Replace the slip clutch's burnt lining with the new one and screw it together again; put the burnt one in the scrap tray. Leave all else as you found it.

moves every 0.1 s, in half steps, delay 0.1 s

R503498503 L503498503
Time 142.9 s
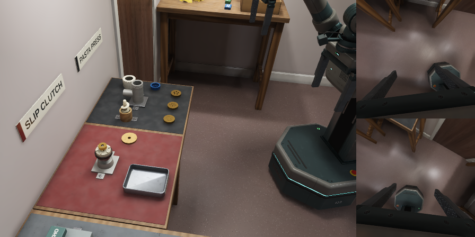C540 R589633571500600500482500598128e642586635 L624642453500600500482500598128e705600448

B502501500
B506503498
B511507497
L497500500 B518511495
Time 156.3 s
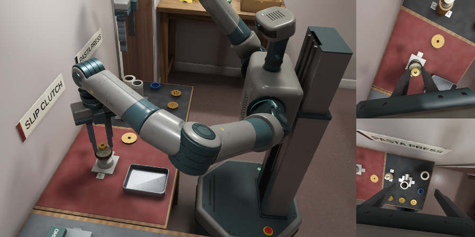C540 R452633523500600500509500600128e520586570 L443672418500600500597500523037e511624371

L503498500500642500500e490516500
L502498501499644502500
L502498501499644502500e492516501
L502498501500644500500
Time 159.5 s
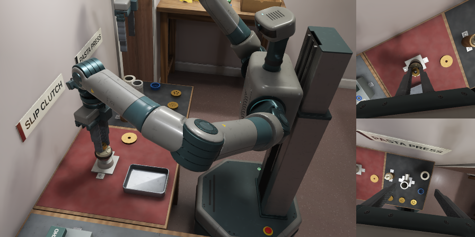C540 R452633523500600500509500600128e520586570 L443672418500600500522500598024e514618372

L503496503501356498500e507476511
L503496503501358498500
L503496503501358498500e507472513
L503496503500358500500
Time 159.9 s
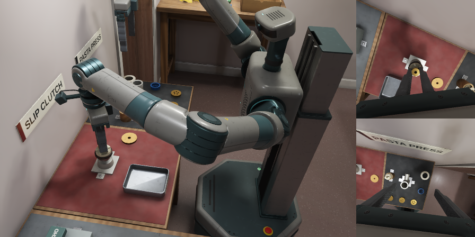C540 R452633523500600500509500600128e520586570 L443672418500600501443500582024e515614373

L503494503500356500500e509470515
L503494503500356500500
L503494503500356500500e509468520
L503492503500356500500
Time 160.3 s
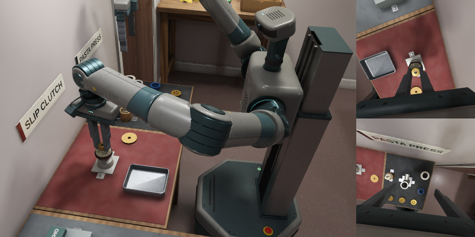C540 R452633523500600500509500600128e520586570 L443672418500600500401500512024e517609375

L503492503500364500500
L503492503500402500500e503476518
hold
L503492503500482500500
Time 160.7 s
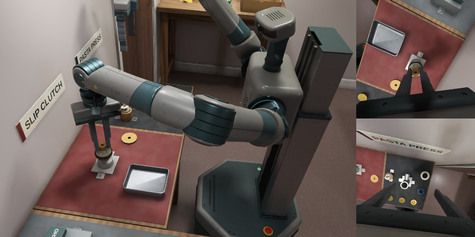C540 R452633523500600500509500600128e520586570 L443672418499600500412499452024e519605378

hold
hold
hold
L503496503
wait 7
L503496503500546500513
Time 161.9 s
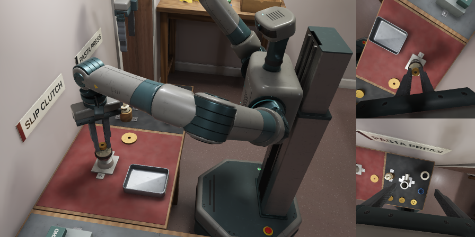C540 R452633523500600500509500600128e520586570 L443672418499600500413499450024e519605378

L503494503500592500500
L503496503500630500500
L502498501500640500500
L502500501500642500500e482536488
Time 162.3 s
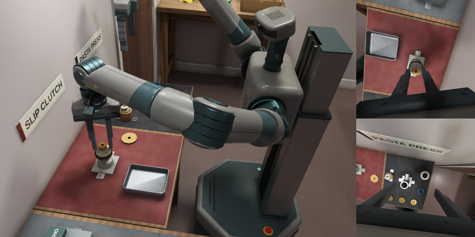C540 R452633523500600500509500600128e520586570 L443672418499600500400499499037e517610375

L502498501500644500500
L502498501500644500500
L503498503500644500500e484528495
L502500501500642500500
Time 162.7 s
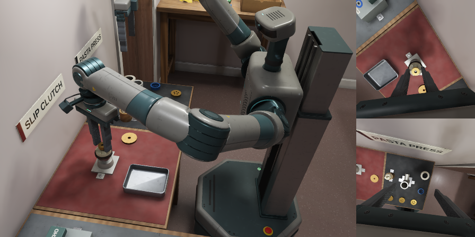C540 R452633523500600500509500600128e520586570 L443672418500600501432499574037e515616373

L503500500500642500500
L502498501500644500500e486524499
L503498500499644502500
L503498503499644502500e487518500
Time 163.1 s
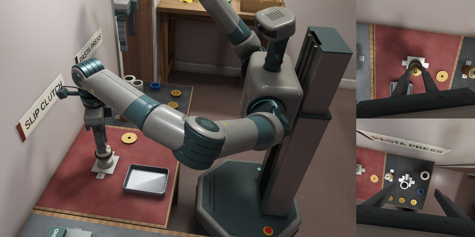C540 R452633523500600500509500600128e520586570 L443672418501600501509499600037e513620372

L503498503499644502500
L503498503500644500500e486518502
L502498501500642500500
L502498501500642500500
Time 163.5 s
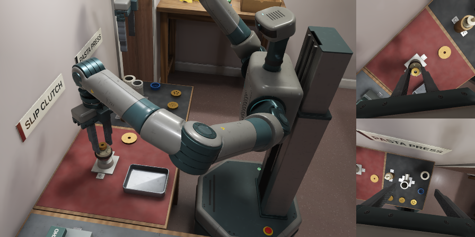C540 R452633523500600500509500600128e520586570 L443672418501600500580499560037e512623371

L502498501499642502500e489518501
L503498500499644502500
L502496501499644502500
L502496501500644500500e490516500
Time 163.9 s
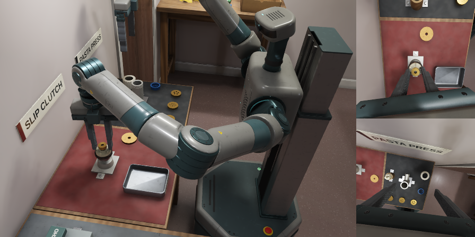C540 R452633523500600500509500600128e520586570 L443672418500600500598500482037e510626371

L503498503500644500500
L503498503500644500500
L503498503500644500500e492516501
L502498501499642502500
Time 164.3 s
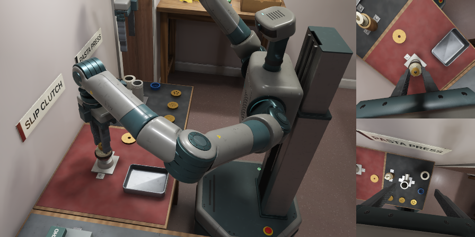C540 R452633523500600500509500600128e520586570 L443672418500600500552500415037e509629370

L502498501499636502500
L502496501500596500500
L502498501500552500500
L503498503500518500500
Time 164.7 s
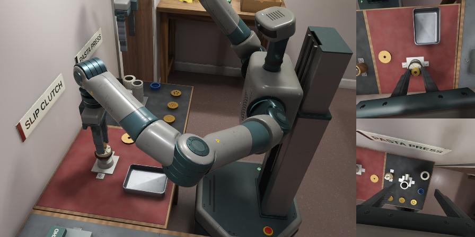C540 R452633523500600500509500600128e520586570 L443672418500600500485500401037e508631370

L503498503500504500463
L503496503
hold
hold
